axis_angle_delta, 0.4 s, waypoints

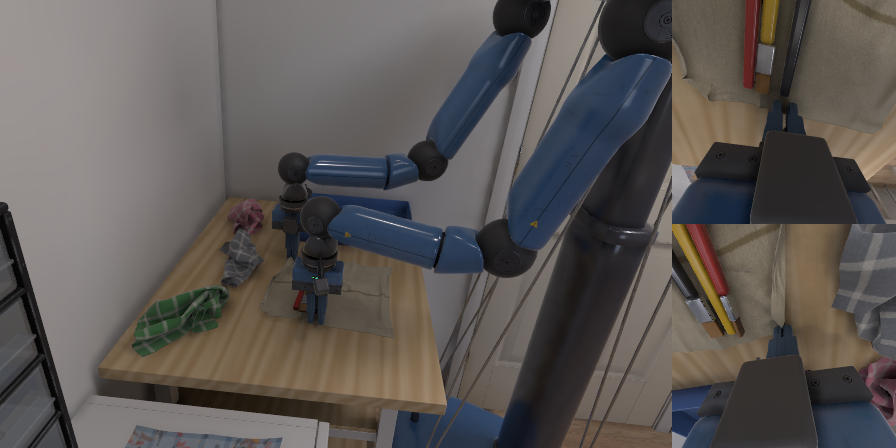R 550 -144 18, 0 0 -100, 99 -11 0, 1. L 480 101 16, -1 -1 -100, -99 11 1, 9. Base. Camera 480 828 583, -3 -90 -44, -100 0 6

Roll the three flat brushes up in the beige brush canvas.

right position: 0.0 0.0 0.0; gripper: 0.0
left position: 0.0 0.0 -0.5; gripper: 1.0
base: 0.0 0.0 0.0
